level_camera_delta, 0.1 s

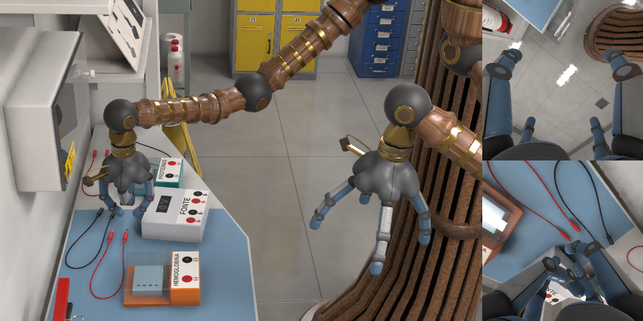R -259 1032 1439, 0 100 4, 0 -4 100, 0, tips 0 34 121, 20 0 179, 0 45 179, -20 0 179. L 285 809 1084, -10 99 3, 6 -2 100, 195, tips 0 110 179, 110 0 179, 0 -110 179, -110 0 179. Base. Camera 1127, 2 52 86, 100 -3 0

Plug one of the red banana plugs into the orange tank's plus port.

R490526486500500500500t500500500i500500500m500500500r500500500 L500500500500500500500 B500500500
